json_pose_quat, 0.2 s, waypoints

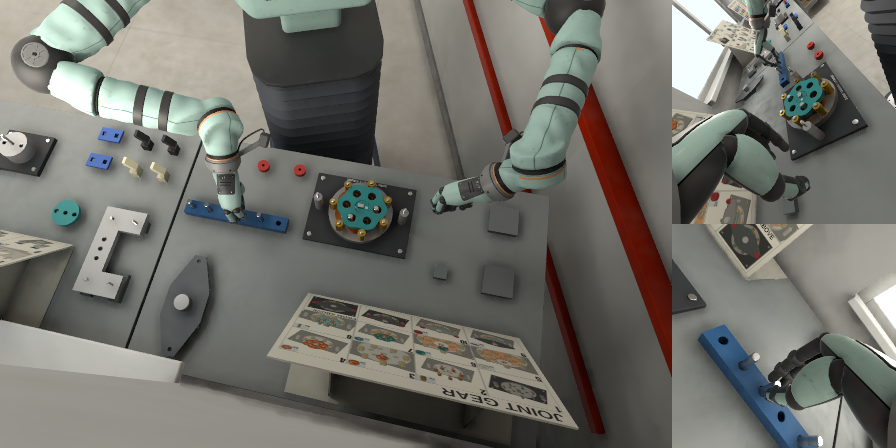R 454 -202 48, 0 0 -100, 99 -17 0, 4, tips 13 30 105, 20 47 106, 6 45 106. L 539 205 119, 0 0 -100, 0 100 0, 22, tips 13 -15 104, 13 -63 105, 5 -37 63. Base. Camera 851 -31 924, -36 2 -93, 14 99 -3
{"right": {"position": [0.454, -0.202, 0.048], "rotation": [0.001, -0.765, -0.644, 0.000], "gripper": 0.004, "thumb": [0.013, 0.030, 0.105], "index": [0.020, 0.047, 0.106], "middle": [0.006, 0.045, 0.106]}, "left": {"position": [0.539, 0.205, 0.119], "rotation": [0.002, -0.001, 1.000, -0.001], "gripper": 0.022, "thumb": [0.013, -0.015, 0.104], "index": [0.013, -0.063, 0.105], "middle": [0.005, -0.037, 0.063]}, "base": [0.000, 0.000, 0.000]}

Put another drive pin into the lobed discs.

{"right": {"position": [0.454, -0.202, 0.063], "rotation": [-0.001, -0.766, -0.643, 0.000], "gripper": 0.000, "thumb": [0.014, 0.040, 0.102], "index": [0.019, 0.042, 0.104], "middle": [0.005, 0.041, 0.104]}, "left": {"thumb": [0.013, -0.016, 0.105]}, "base": [-0.001, 0.000, 0.000]}
